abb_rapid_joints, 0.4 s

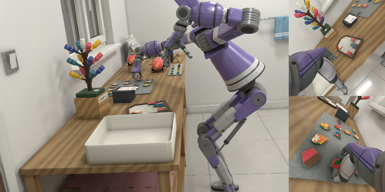R joints 101 51 -73 44 113 -76 -87, 577 -403 10, -3 -9 -100, 32 94 -10, 20, tips 17 22 107, 17 70 107, 6 44 69, -10 41 61. L joints 101 134 -43 134 116 -80 -4, 231 412 285, -27 18 -94, -94 16 30, 96, tips 15 12 123, 21 -106 124, 4 -106 125, -12 -107 122. Torso joints 318. Base. Camera 167 1962 560, 15 -95 -27, -99 -13 -11
T_ROB_R: MoveAbsJ [101.5,51.4,-73.1,44.3,112.8,-76.0,-86.6], vmax, fine, tool0;
T_ROB_R: g_MoveTo 19.9;
T_ROB_R: Set_thumb [17.1,21.7,106.9];
T_ROB_R: Set_index [17.3,69.6,107.4];
T_ROB_R: Set_middle [6.3,43.6,69.0];
T_ROB_R: Set_ring [-10.1,40.7,60.9];
T_ROB_L: MoveAbsJ [100.7,133.7,-42.8,134.2,116.3,-79.5,-3.7], vmax, fine, tool0;
T_ROB_L: g_MoveTo 96.0;
T_ROB_L: Set_thumb [15.1,12.0,123.1];
T_ROB_L: Set_index [21.1,-105.7,124.2];
T_ROB_L: Set_middle [4.0,-106.2,125.3];
T_ROB_L: Set_ring [-12.5,-106.9,121.5];
Set_torso [317.9];
Set_base [0.0,0.0,0.0];

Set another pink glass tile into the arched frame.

T_ROB_R: MoveAbsJ [103.3,53.7,-72.6,50.6,111.4,-75.9,-80.1], vmax, fine, tool0;
T_ROB_R: g_MoveTo 5.3;
T_ROB_R: Set_thumb [17.7,31.5,103.6];
T_ROB_R: Set_index [19.0,59.6,103.4];
T_ROB_R: Set_middle [6.3,43.6,65.1];
T_ROB_R: Set_ring [-10.1,41.7,57.2];
Set_base [0.0,0.2,0.0];
